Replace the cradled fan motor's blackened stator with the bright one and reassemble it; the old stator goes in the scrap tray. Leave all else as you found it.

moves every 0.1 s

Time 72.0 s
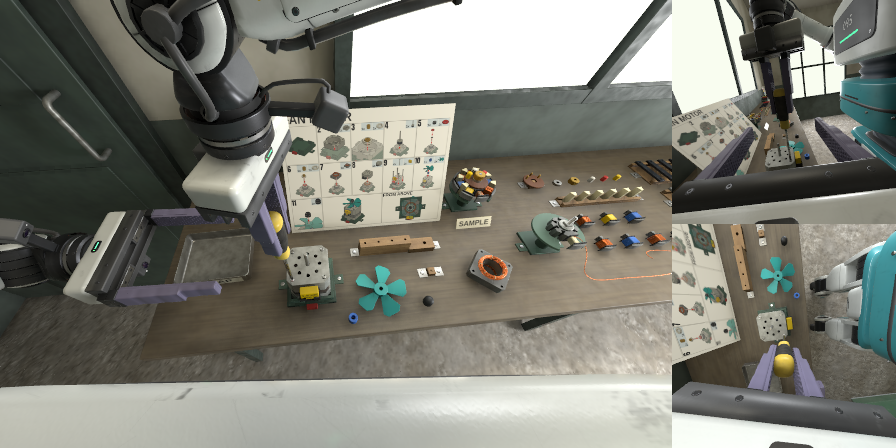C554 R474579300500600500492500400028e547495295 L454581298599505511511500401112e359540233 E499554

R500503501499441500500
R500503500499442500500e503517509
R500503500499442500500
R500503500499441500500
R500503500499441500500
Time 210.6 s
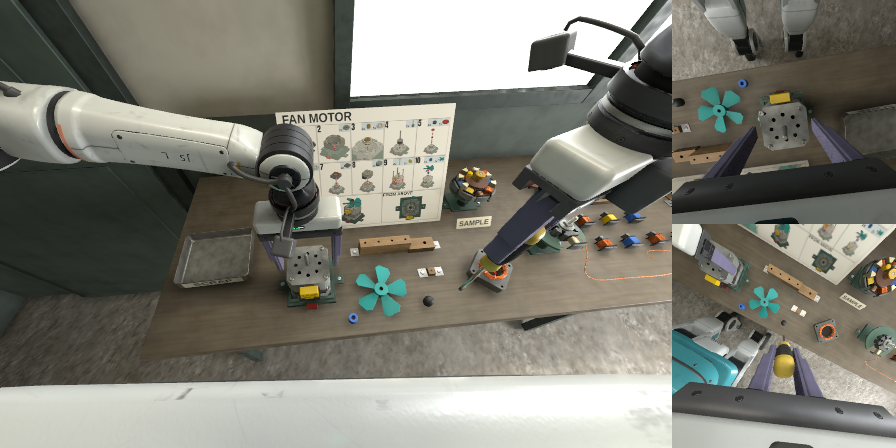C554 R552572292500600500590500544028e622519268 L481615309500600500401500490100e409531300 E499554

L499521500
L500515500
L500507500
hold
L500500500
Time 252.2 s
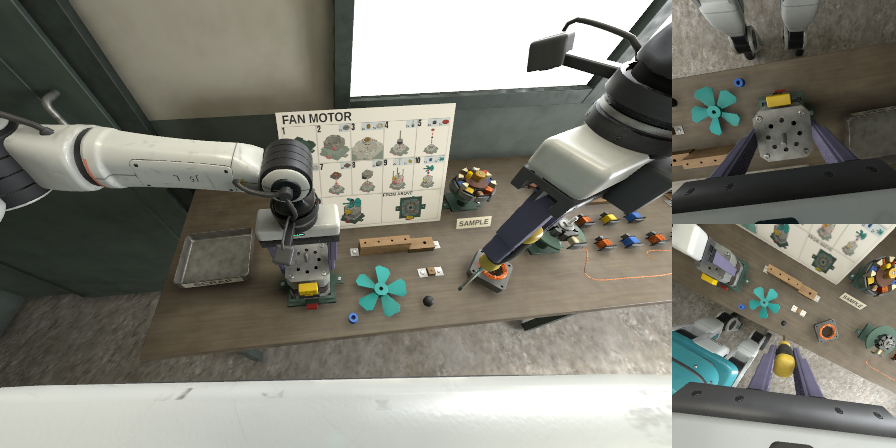C554 R552573293500600500590500543029e622523271 L481620309500600500401500490087e407541299 E499554

hold
hold
hold
L500497499
L500488500
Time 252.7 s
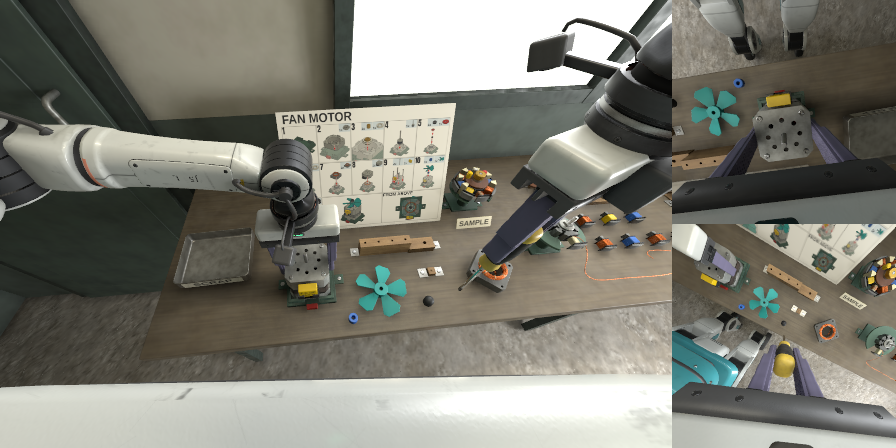C554 R552573293500600500590500543029e622523270 L481620309500600500401500490087e407541299 E499554

L500476500
L500465500
L500458500e498475499
L500457500
L498459498
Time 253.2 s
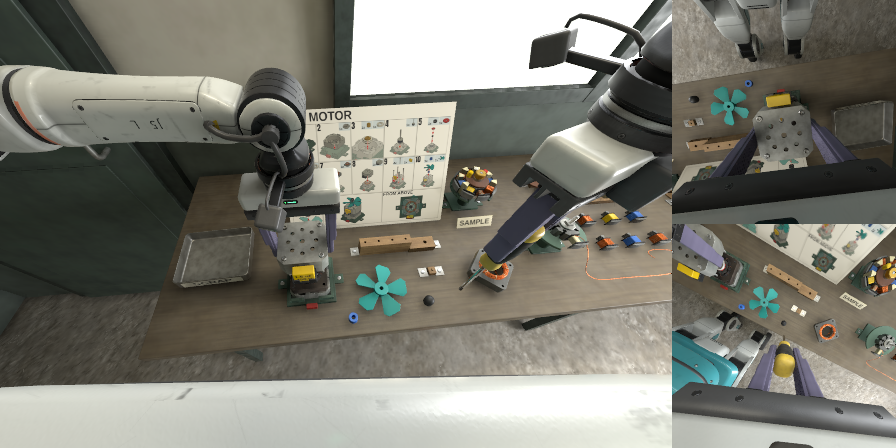C554 R552572293500600500590500543029e621523271 L481599309500600500401500490087e406530299 E499554

L485471492
L471486485
L460496480
L455501477
L455505476
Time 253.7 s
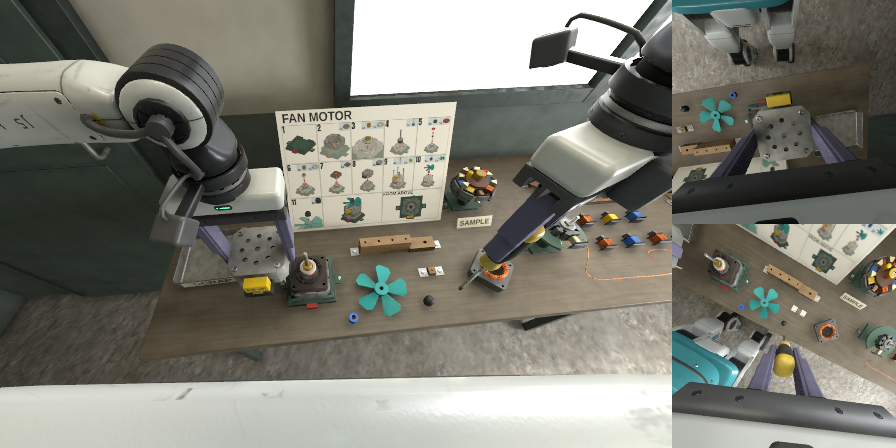C554 R552572293500600500590500543029e622523270 L462594299501600501401501490087e390527289 E499554

L457510477e460505466
L464523481
L473535486
L485544492
L495548497
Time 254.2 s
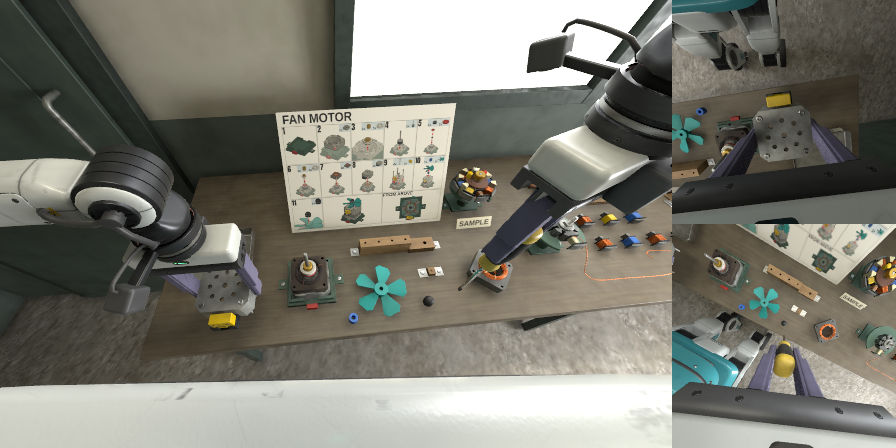C554 R552573293500600500590500543029e622523270 L447613291500600500401500490087e375536274 E499554

L500547499
L501541500e505516504
L501531500
L500521500
L500515500
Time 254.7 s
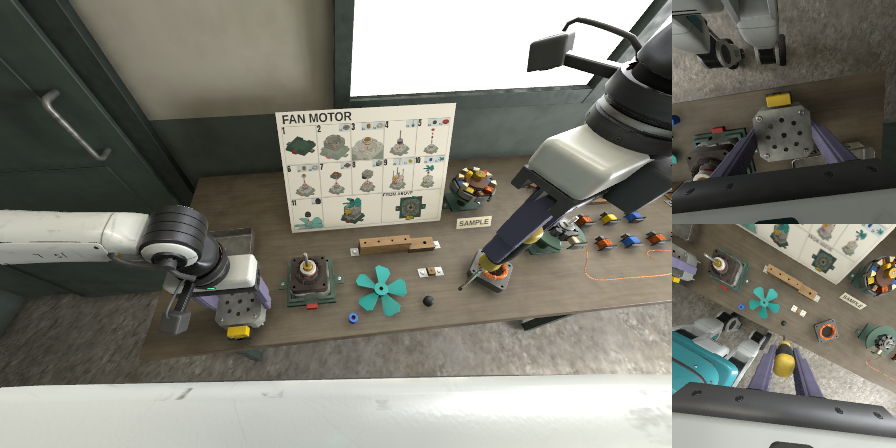C554 R552573293500600500590500543029e622523270 L447632291500600500401500490087e376545276 E499554

L500512500
L500511500
L500510500
L500506500
hold
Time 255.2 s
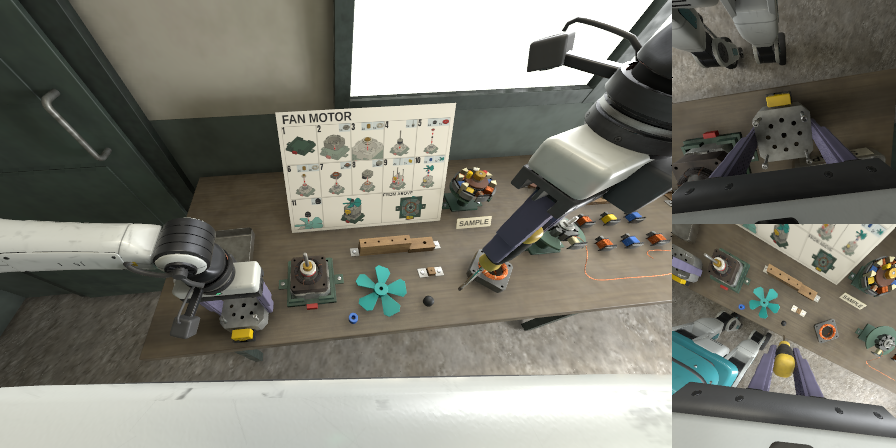C554 R552573293500600500590500543029e622523271 L447637291500600500401500490087e377548276 E499554

hold
hold
hold
L500500500500500500514
hold
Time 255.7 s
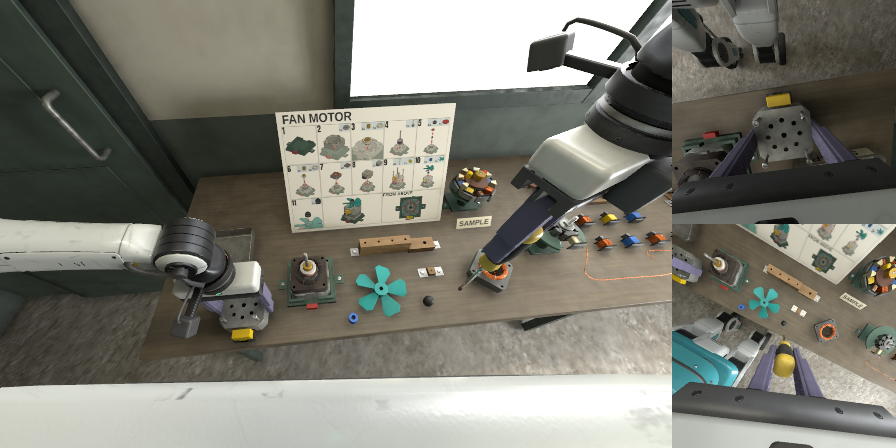C554 R552573293500600500590500543029e622523271 L447637291500600500401500490087e377548276 E499554

hold
hold
hold
hold
hold
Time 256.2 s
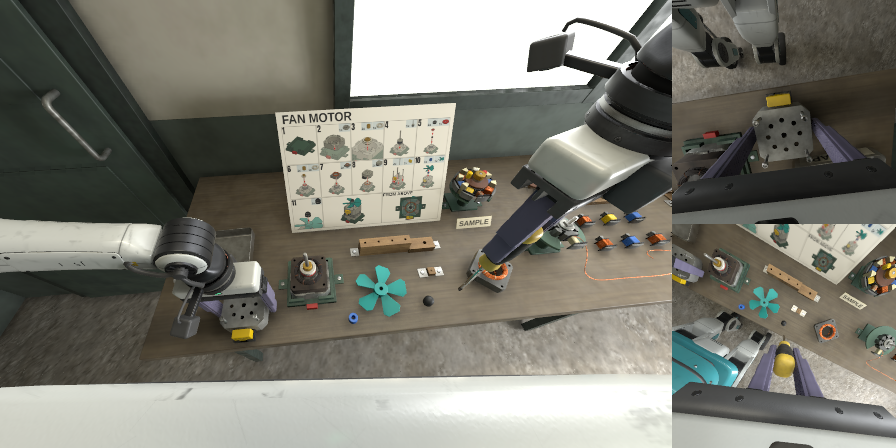C554 R552573293500600500590500543029e622523271 L447637291500600500401500490101e377548276 E499554

L500490500
L500477500
L500464499
L500455500
L502451501
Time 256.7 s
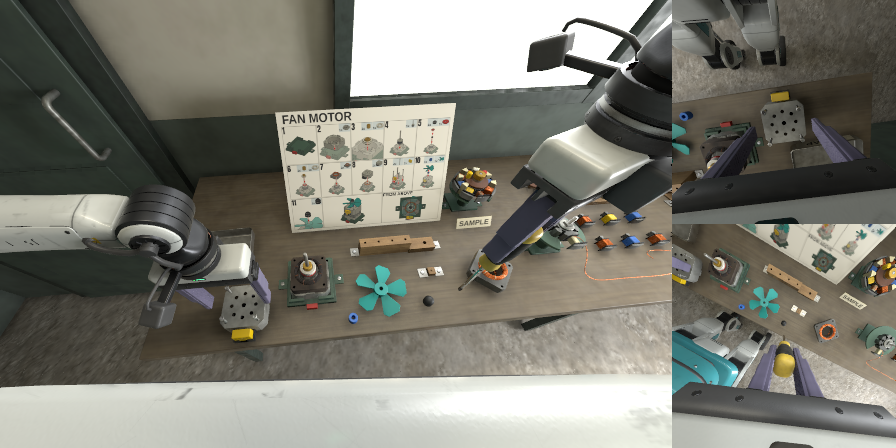C554 R552573293500600500590500543029e622523271 L448620292500600500401500490101e375542275 E499554

L506451503
Re500500500 L516458508e514477517
L529467515
L538480520
L543491522
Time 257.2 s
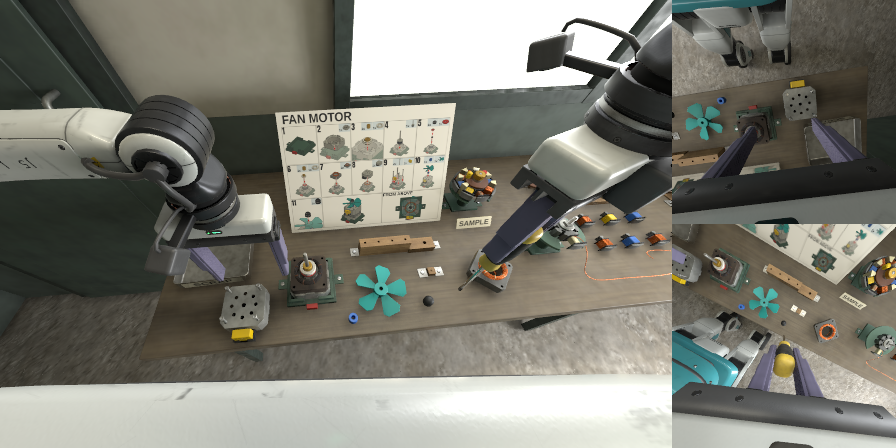C554 R552573293500600500590500543029e621523271 L461602299500600500401500490101e385532286 E499554

L544497523
L544499522
L536500518
L526501514
L514501508
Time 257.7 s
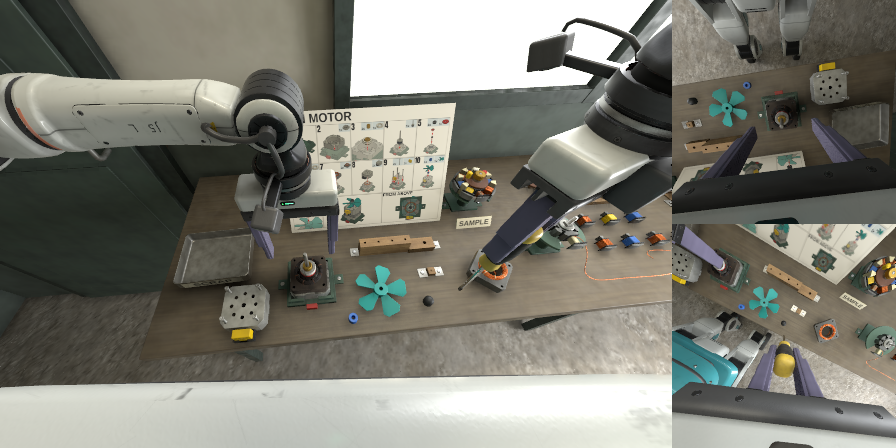C554 R552573293500600500590500543029e621523271 L480601308499600499401499490101e406532298 E499554

L505500503
hold
hold
hold
L499514500500500500495
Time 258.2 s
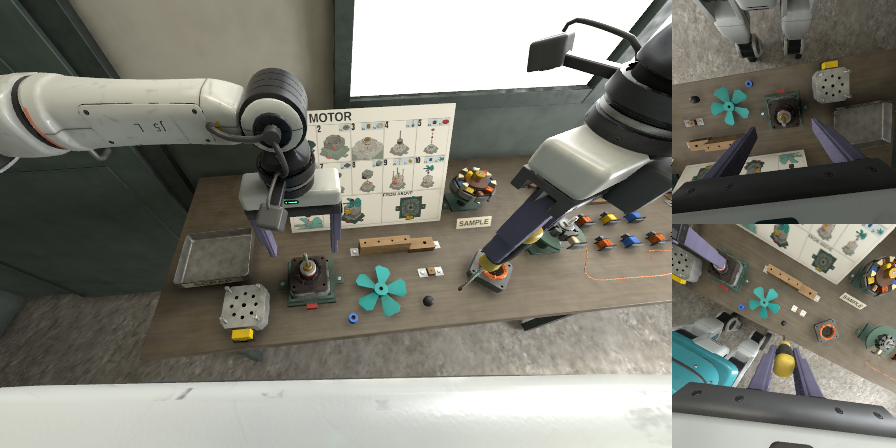C554 R552573293500600500590500543029e622523271 L481602309500600500401500490101e407532299 E499554

L500528500500500500490e501511501
L500539500
L500543500
L500541500
L500534500
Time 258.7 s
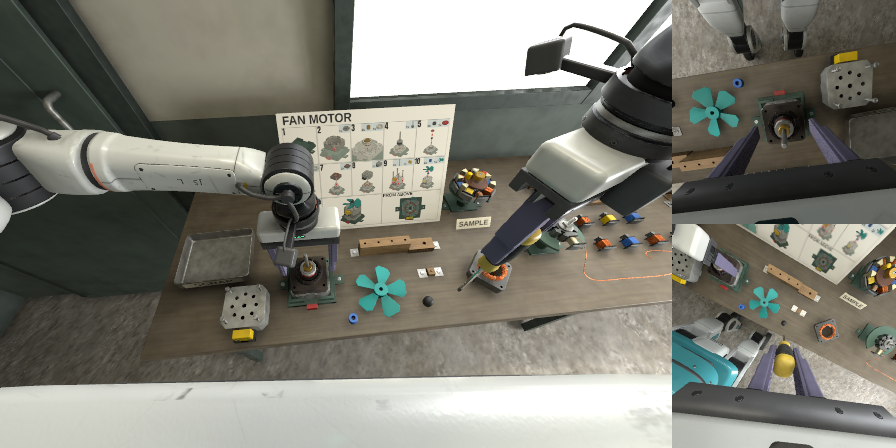C554 R552573293500600500590500543029e622524270 L481622309500600499401500490091e408542299 E499554

L500525500
L500517500
L500509500
hold
hold
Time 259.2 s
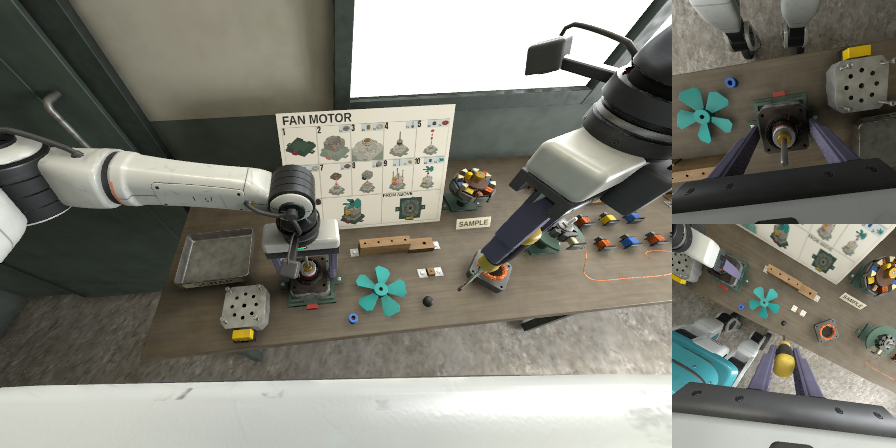C554 R552573293500600500590500543029e622524271 L481630309500600500401500490091e408547299 E499554

L500499500501501500476
hold
L500500500500500500500
hold
hold
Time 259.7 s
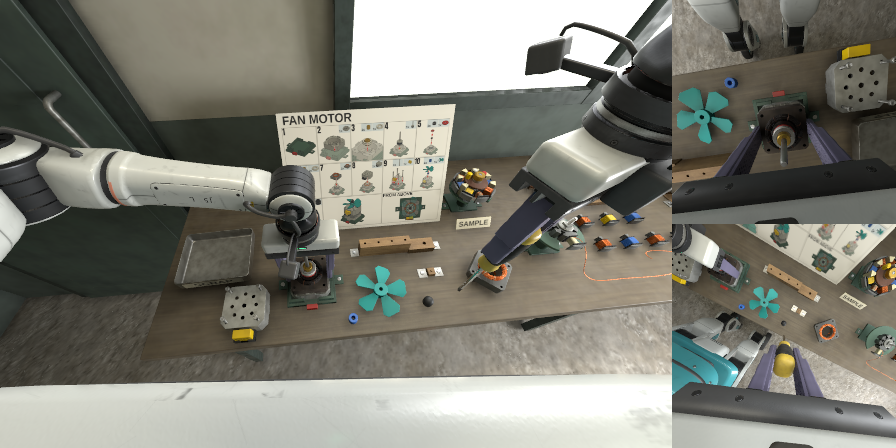C554 R552573293500600500590500543029e622524271 L481630309500600500400500490079e408547299 E499554

hold
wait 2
L501490500
L500480500
L500472500
L500467500
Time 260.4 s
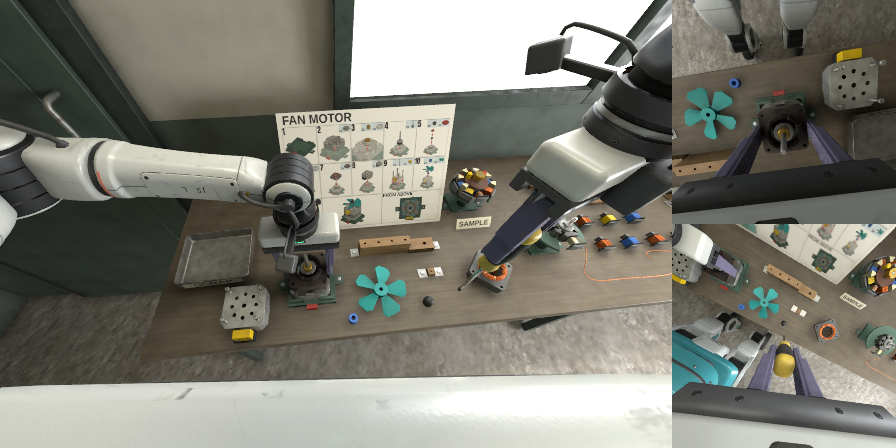C554 R552573293500600500590500543029e622523270 L481624309500600500400500490080e408543299 E499554

L501458500
L500451500
L497448501
L491451502
L474470506
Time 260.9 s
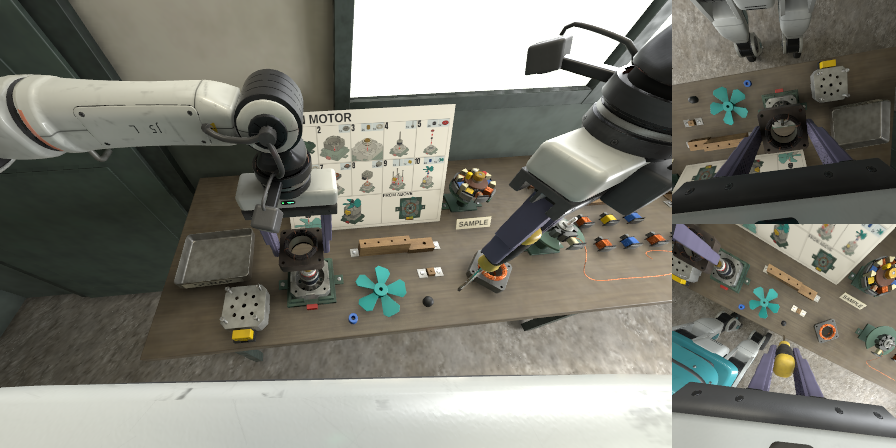C554 R552573293500600500590500543029e622524270 L480602309500600500400500491080e405531298 E499554

L457490510500499500500e462496480
L447501512e456502474
L446502512500499500500e460503472
L448501512e464502471
L448501512500499501500e470502472
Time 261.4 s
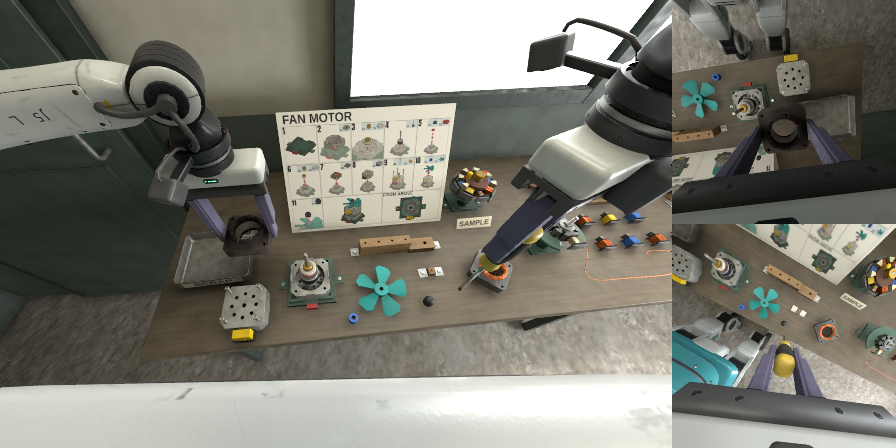C554 R552573293500600500590500543029e622523270 L455598315501600500401501489080e384531284 E499554

L448502512e472502471
L449505512500499500500e476503472
L453515511
L459526509500499501500
L473537506
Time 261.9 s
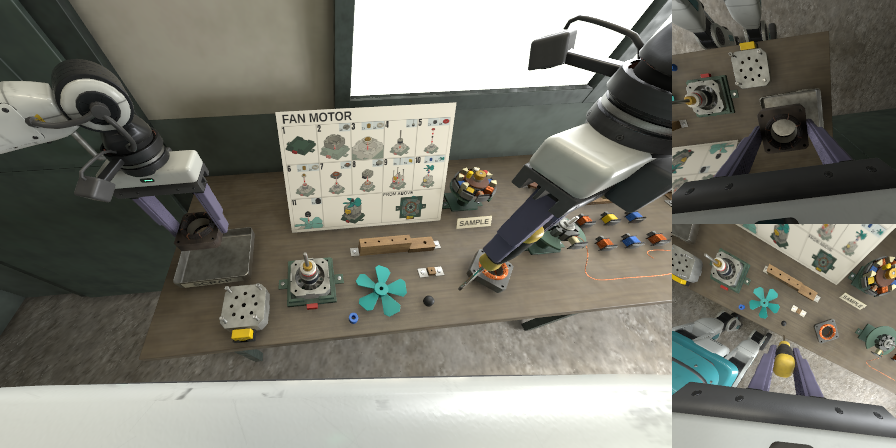C554 R552572293500600500590500543029e622523270 L426606321501600500401501488080e371535269 E499554

L486543504
L495537501
L499526500
L501511500
hold
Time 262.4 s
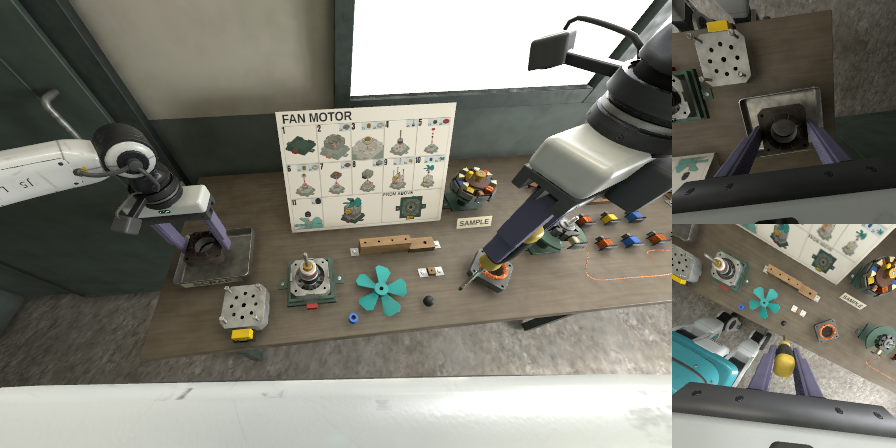C554 R552572293500600500590500543029e622523270 L421624322500600500401500487080e371541269 E499554

hold
L501497499
hold
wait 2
L501507500
L501517500
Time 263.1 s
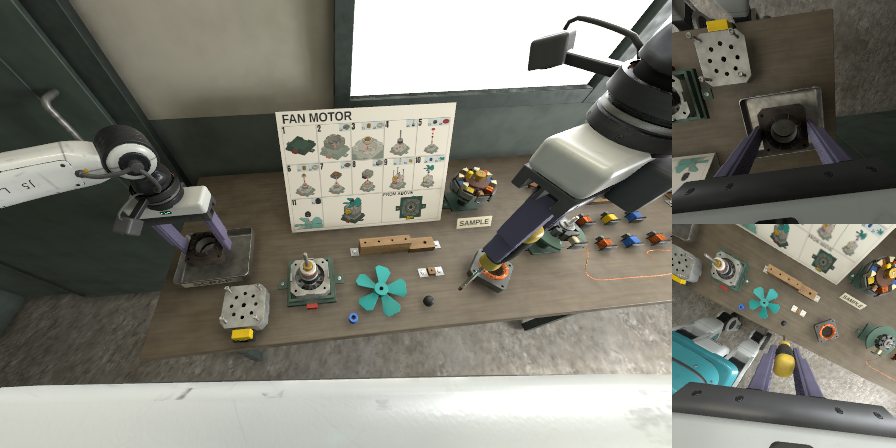C554 R552572293500600500590500543029e622523271 L422625322500600500401500487080e371542269 E499554

L500520500
L500515500e502504502
L500511500e501502501
L500506500e501501501
L500502499e500501500
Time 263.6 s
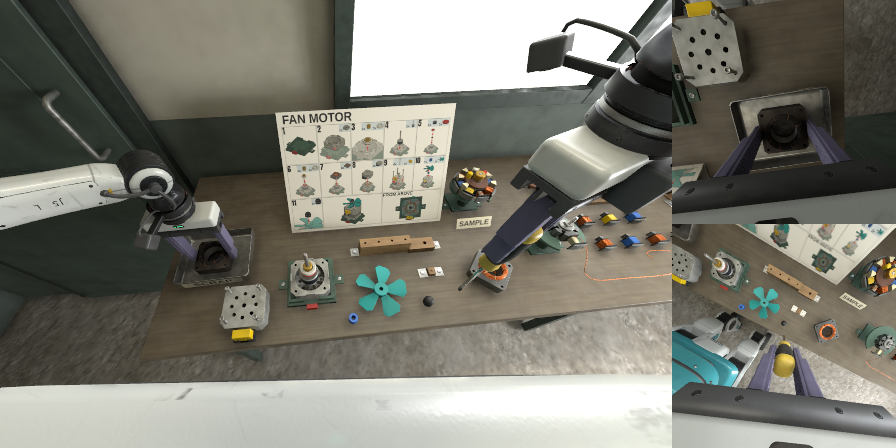C554 R552573293500600500590500543029e622523270 L421635322500600500401500487080e373545270 E499554

Le500500500
hold
hold
L500501500500500500514
hold
hold
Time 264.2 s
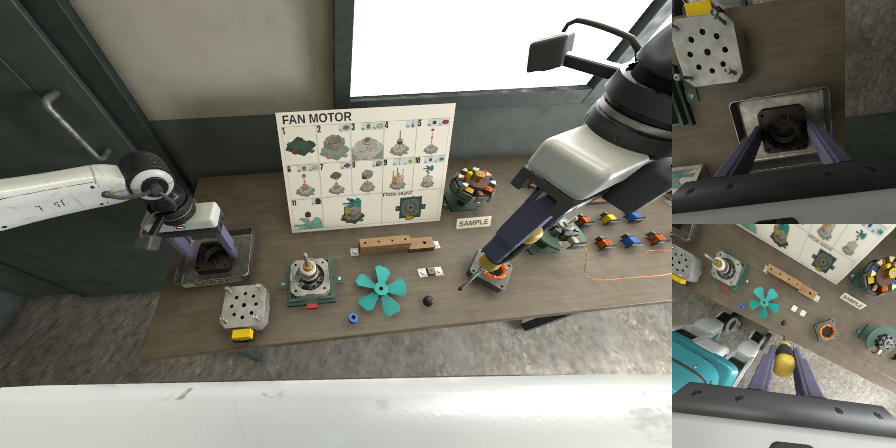C554 R552573293500600500590500543029e622523271 L421635323500600500401500487080e372545271 E499554

hold
hold
hold
L500498499
L500487499
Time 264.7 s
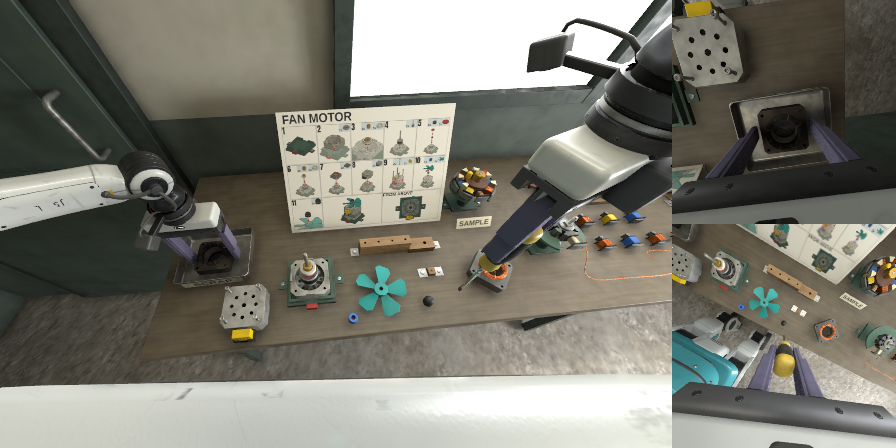C554 R552573293500600500590500543029e622523271 L421634322500600500401500487094e372545270 E499554

L500474500
L500462500
L500453500
L502449500e497480498
L505451500
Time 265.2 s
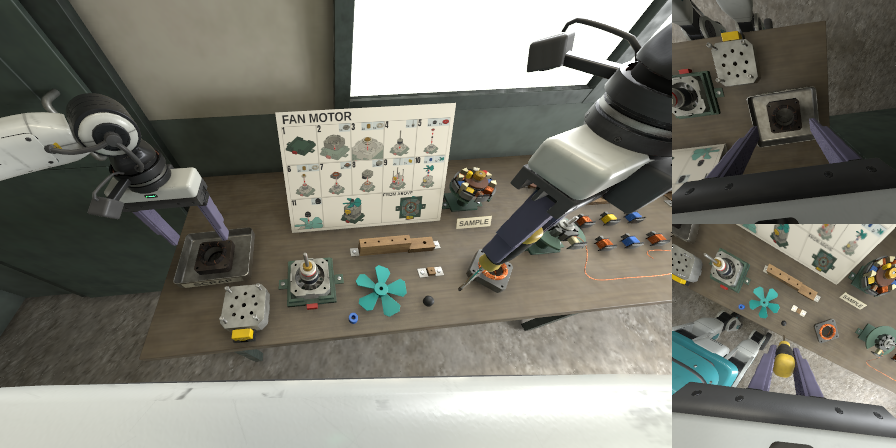C554 R552573293500600500590500543029e622523271 L422610322500600501401500487094e370537268 E499554

L519462500
L536474501500501500503
L546487502500502500500
L550496503500502500504
L551500502
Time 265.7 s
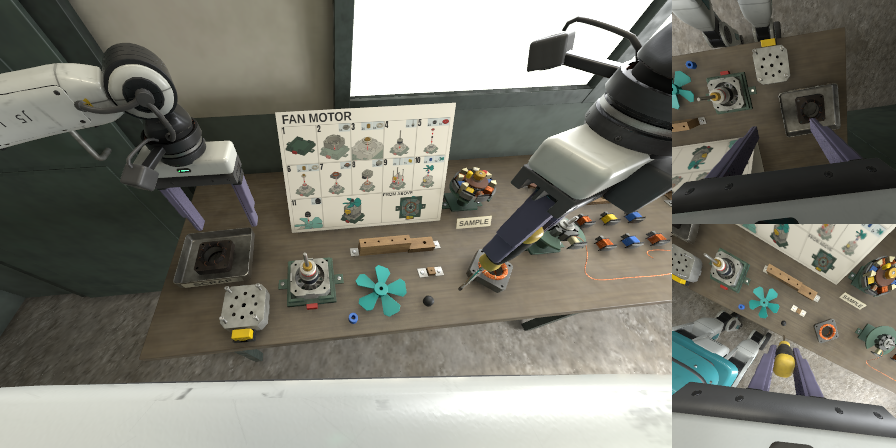C554 R552572293500600500590500543029e622523271 L444601323499600500401500490098e380533280 E499554

L551501502499501499504e533497530
L551501502500502499500e535497528
L551500502e538497526
L551500502500502499500
L551499502500502499503
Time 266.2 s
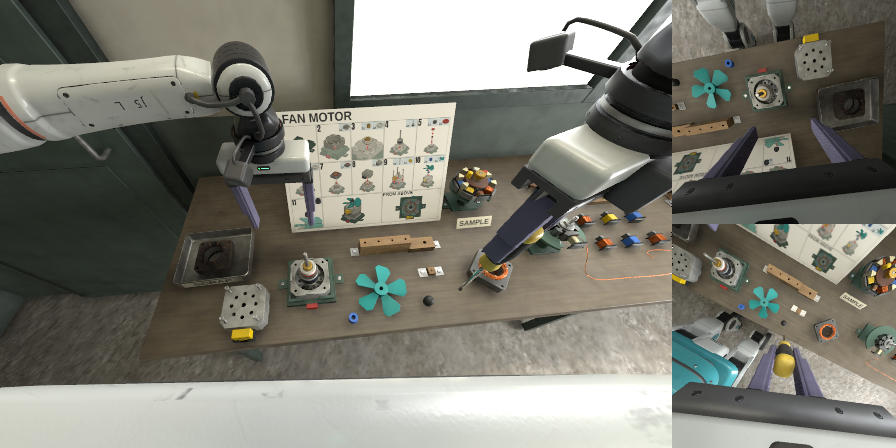C554 R552572293500600500590500543029e622523271 L472601325500600500400500493102e400531296 E499554

L551499502
L551500502500502500500
L550500502
L548500502501502499500
L538500502
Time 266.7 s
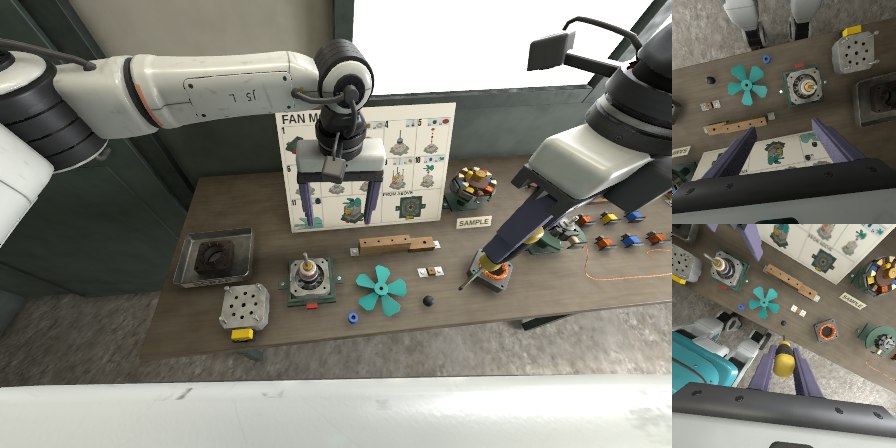C554 R552572293500600500590500543029e621523271 L499601326500600500400500496102e426532304 E499554

L526500501
L513500501
hold
hold
hold
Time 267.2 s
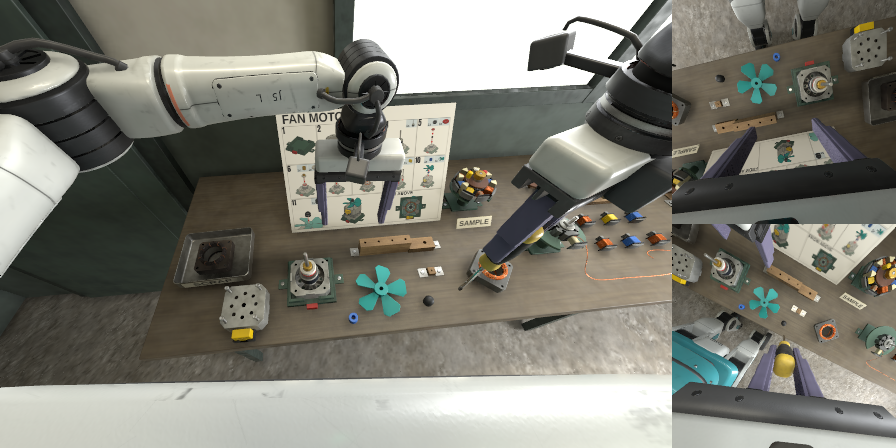C554 R552572293500600500590500543029e622523271 L504601326500600500400500496102e432532305 E499554

B500500497
B500500489
B500500477
R501500500 L501500499 B500500464
B500500453
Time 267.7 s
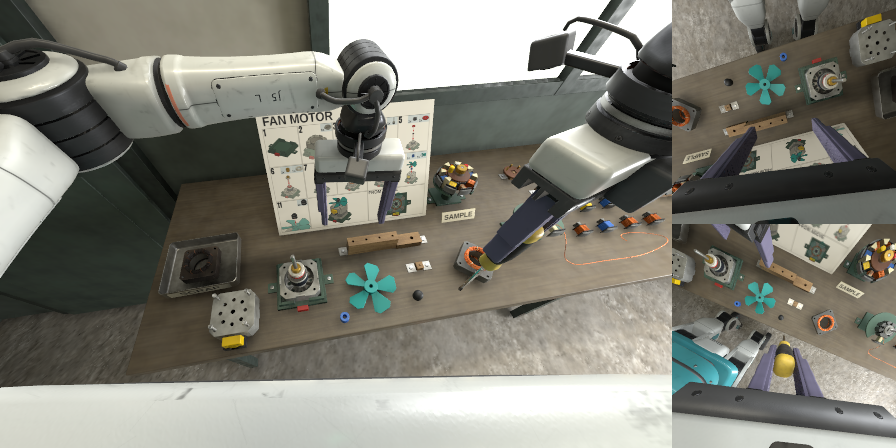C554 R552572293500600500590500543029e621523273 L505601326500600500400500496102e431532303 E499554

R501500499 L501500500 B500500444
L501500500 B500500436
B500500430
B500500427
L500500500500501500500 B500500425
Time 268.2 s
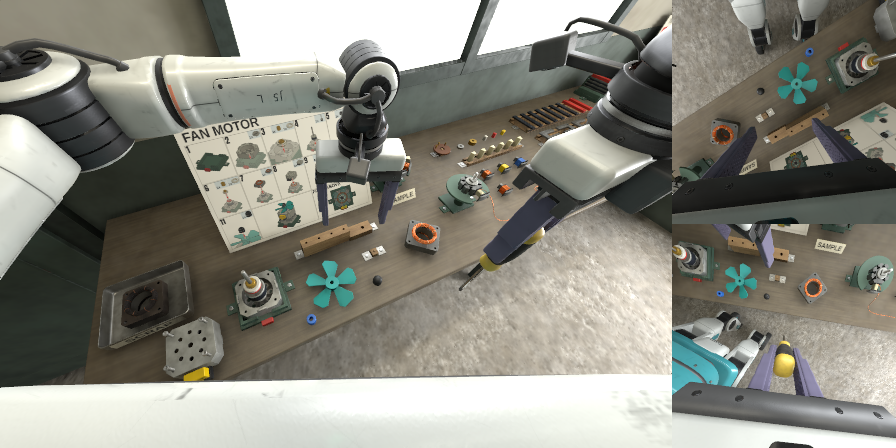C554 R552572292500600500590500543029e620523274 L505601326500600500400500496102e430532303 E499554

B500500426
L500500500500500500500 B500500428
B500500433
B500500440
B500500448
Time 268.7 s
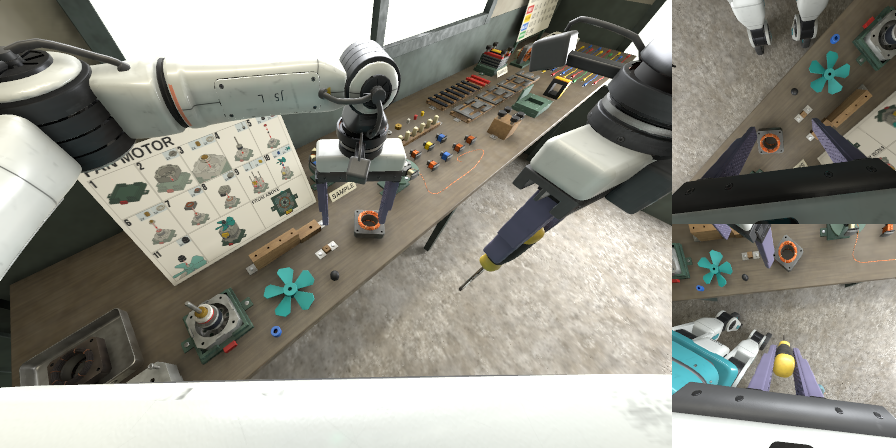C554 R552572292500600500590500543029e622523270 L505601326500600500400500497102e433532305 E499554

B500500458
B500500470
L499500500 B500500482
hold
R499499501 L498500501
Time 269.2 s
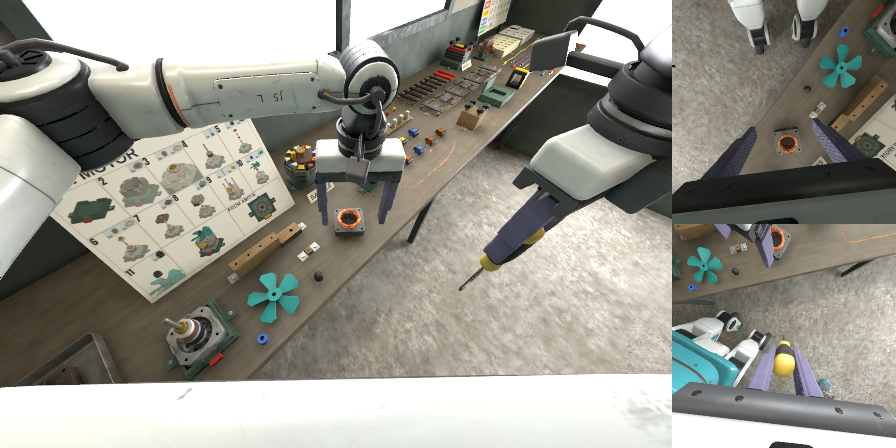C554 R552572293500600500590500543029e622523270 L505601326500600500400500497102e433532305 E499554

hold
L500500500
hold
hold
hold
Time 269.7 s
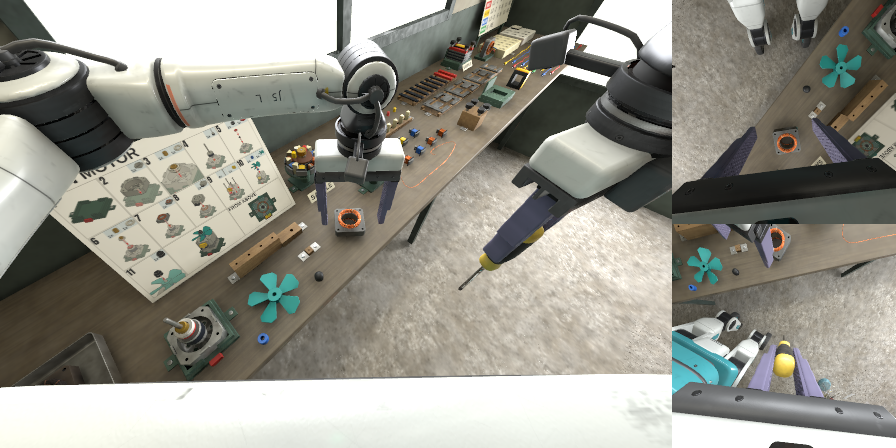C554 R552572293500600500590500543029e622523271 L504601326500600500400500497102e432532305 E499554

L501500514
L503501529
L504508540
L504517545
L503531538
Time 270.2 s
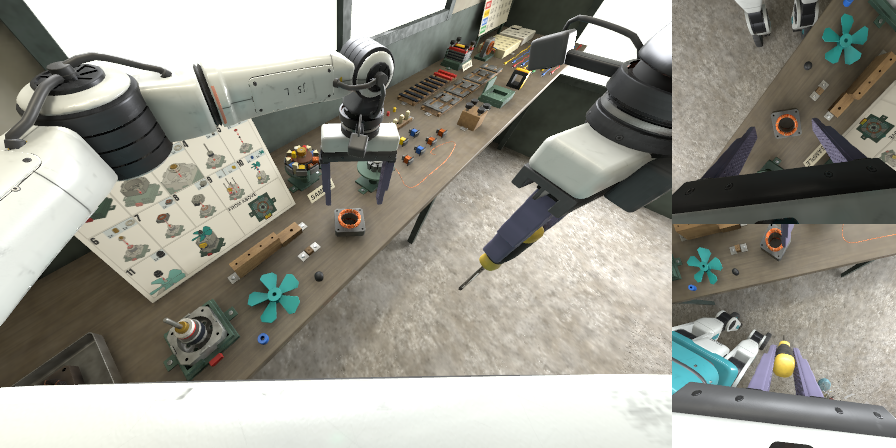C554 R552572293500600500590500543029e622523271 L506606344500600499400500497102e441535305 E499554

L502541525
L501539513
L500529505
L501515501
L500505500
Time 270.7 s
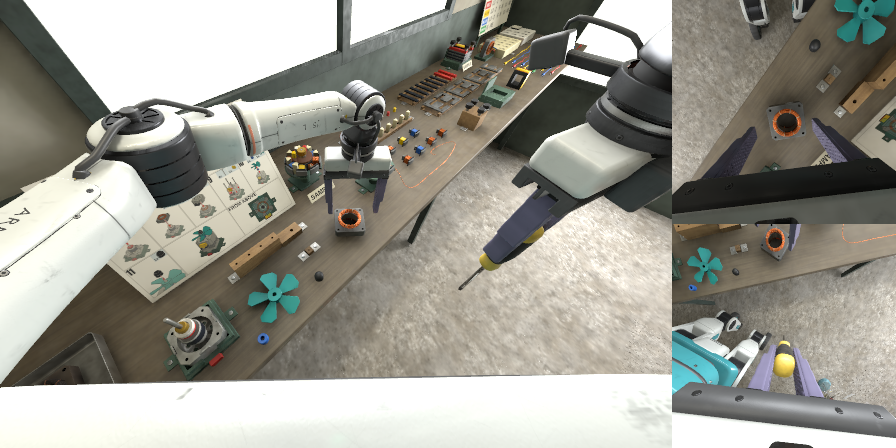C554 R552572293500600500590500543029e622523271 L506621349500600500400500497102e448544304 E499554

hold
hold
hold
L498510501500499500492
L495521502500498500500
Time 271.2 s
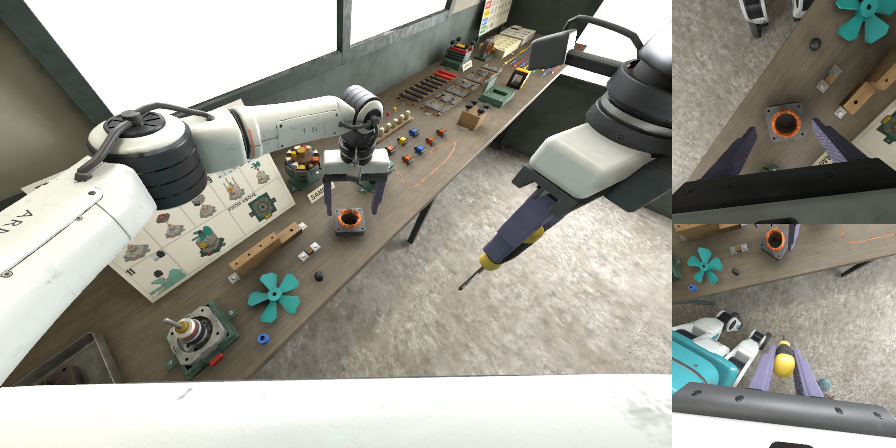C554 R552572293500600500590500543029e622523271 L505624350500600500400500496102e447545304 E499554

L496527502
L498526501
L500520500
L500514500
L500508500
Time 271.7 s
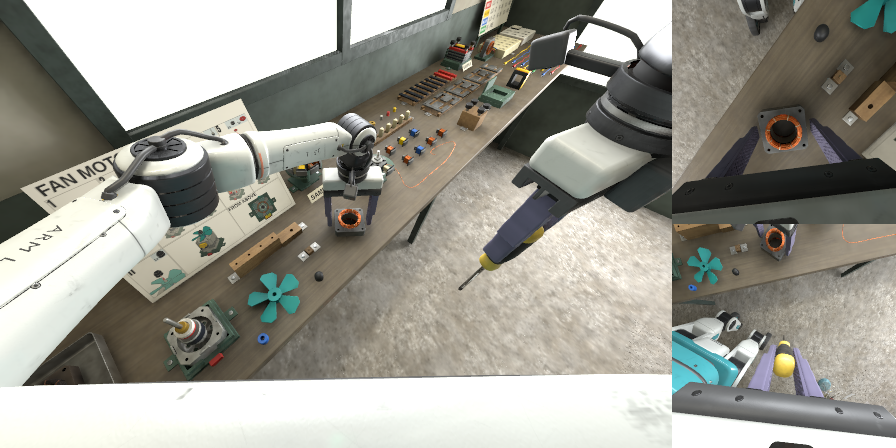C554 R552572293500600500590500543029e622523271 L505635350500600500400500495094e449551302 E499554

hold
hold
L500500500500500500474
hold
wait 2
L500499500
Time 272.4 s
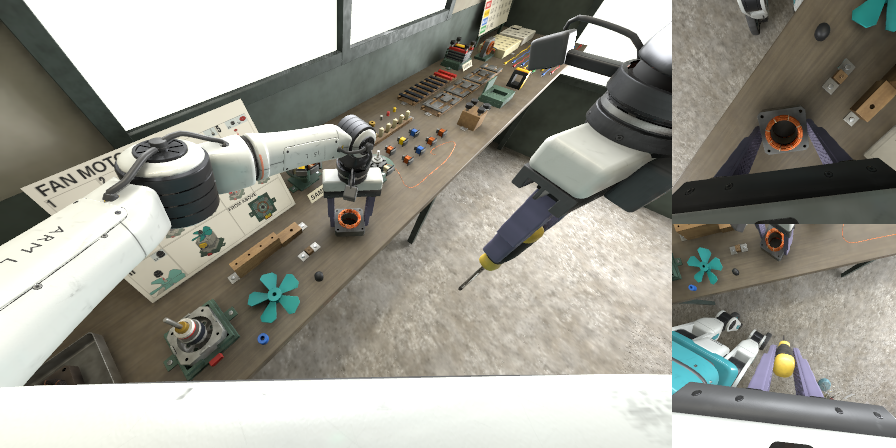C554 R552572293500600500590500543029e622523271 L505636350500600500400500495080e449551302 E499554

hold
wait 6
L500486500
L500471500
L501456501
L500447499
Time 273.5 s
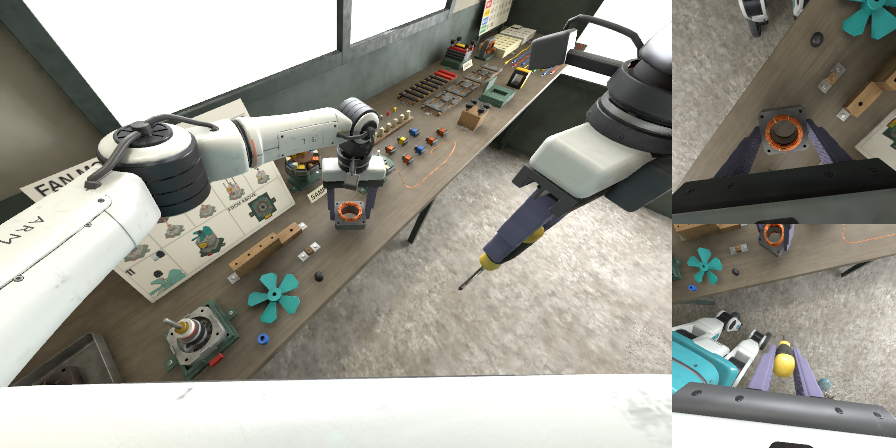C554 R552572293500600500590500543029e622523270 L505626350500600500400500495080e447546303 E499554

L499444498
L497446494500499500500
L491452485
L485459475
L479472465500499500500
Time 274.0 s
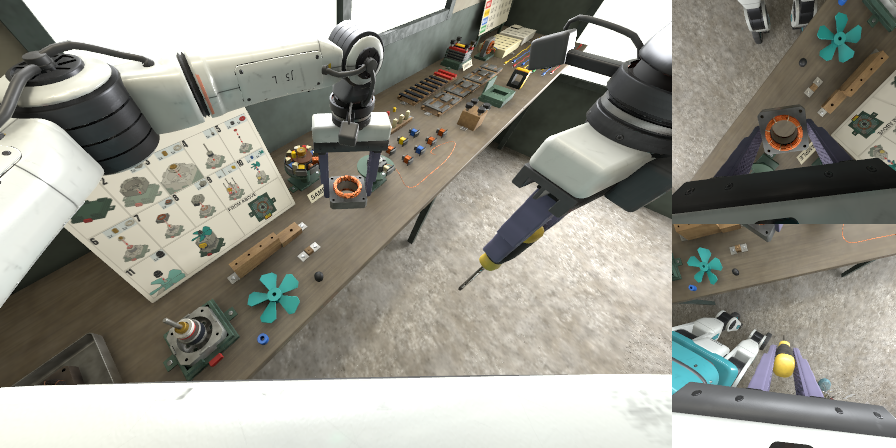C554 R552572293500600500590500543029e621523270 L502601345500600500400500494080e436532304 E499554

L476483459
L475492456499499500500
L475496455499498500500
L475498455
L476499458499499500500
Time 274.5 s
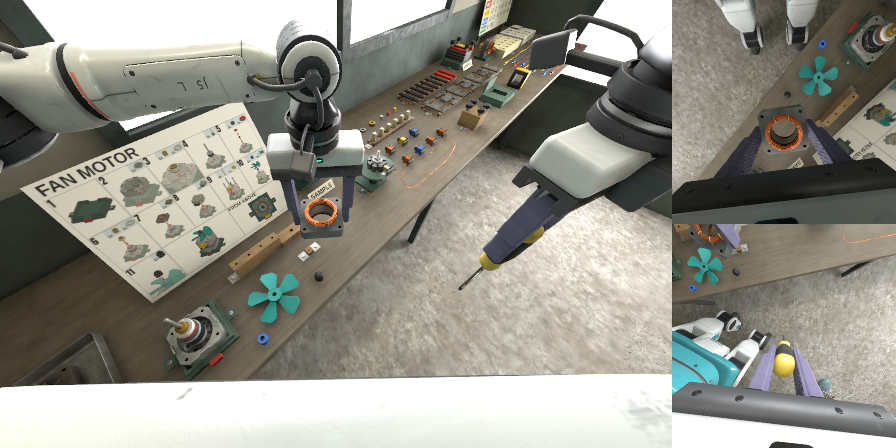C554 R552572293500600500590500543029e622523270 L489595322500600501400500492080e415529301 E499554

L481499466
L487499476499499500500
L494498488
L499498496
hold
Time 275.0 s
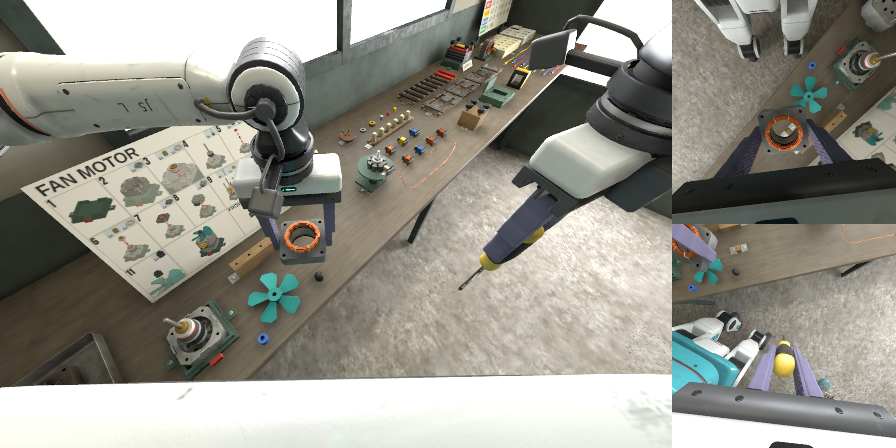C554 R552572293500600500590500543029e622523270 L481595309500600501400500490080e407529299 E499554

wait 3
L500498500
hold
L500498499
hold
hold
B500500501
B500500507
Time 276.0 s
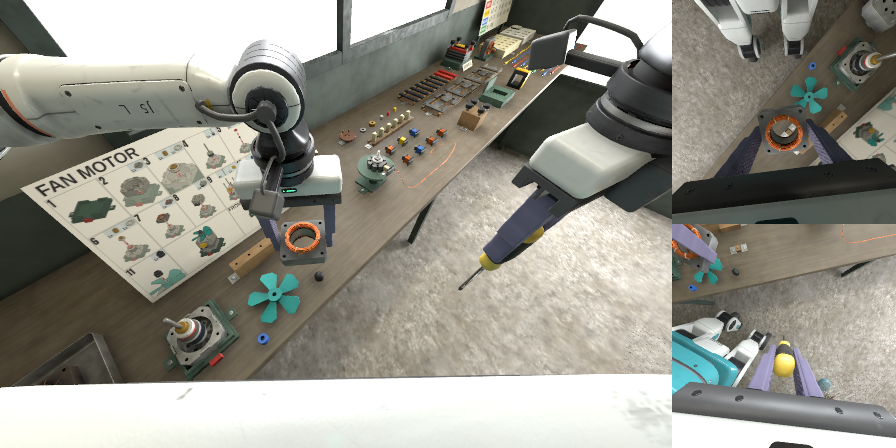C554 R552572293500600500590500543029e622523270 L481596309500600500400500490080e407530299 E499554

B500500517
B500500530
B500500542
R499499500 L499498500 B500500552
B500500560
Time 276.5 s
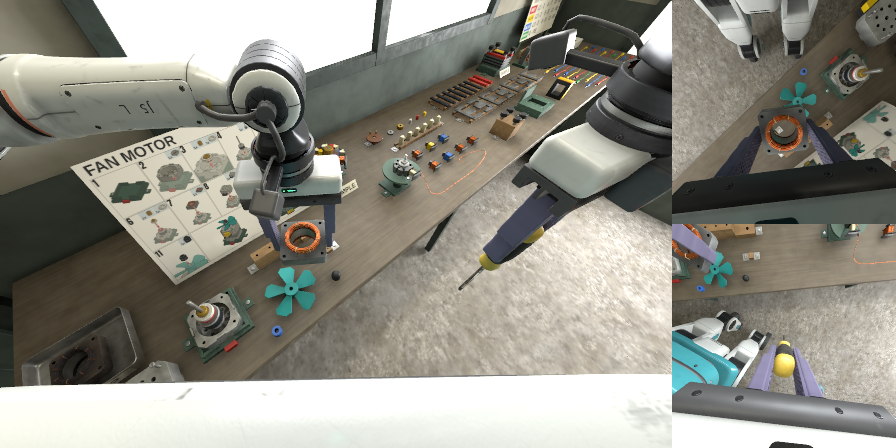C554 R552572293500600500590500543029e620523273 L481596309500600500400500490080e405530297 E499554

R499500500 B500500567
B500500571
B500500574
B500500575
B500500573
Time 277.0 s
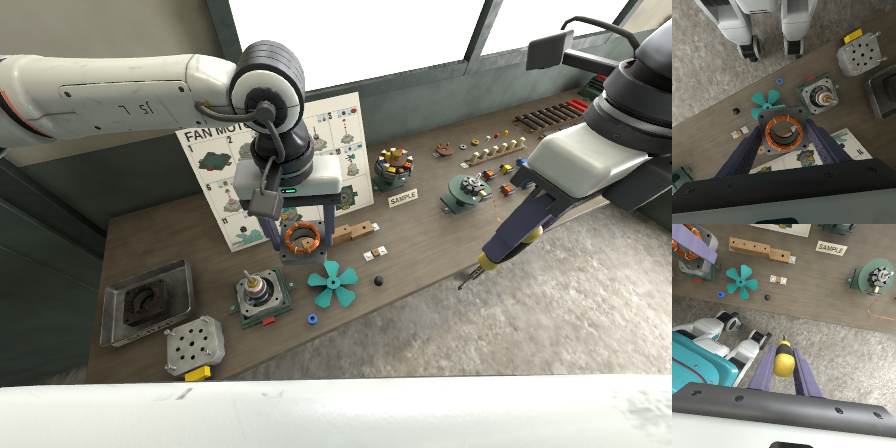C554 R552572293500600499590500543029e620523274 L481596309500600500400500490080e404530296 E499554

B500500569
B500500563
B500500555
B500500546
B500500536
